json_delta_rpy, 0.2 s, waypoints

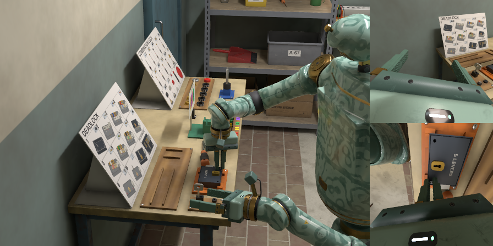R 442 -206 39, 0 0 -100, 100 0 0, 9. L 579 177 179, 83 -56 -7, -55 -78 -30, 110. Base. Camera 812 1299 966, -15 -89 -44, -99 17 -1

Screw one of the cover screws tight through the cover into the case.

{"right": {"position": {"x": -0.2, "y": -0.3, "z": -0.3}, "rotation": {"roll": 0.0, "pitch": 0.0, "yaw": -0.1}, "grip": 0.06}, "left": {"position": {"x": 0.0, "y": -0.1, "z": 0.1}}, "base": {"forward": 0.0, "left": -0.1, "turn_left": 0.0}}
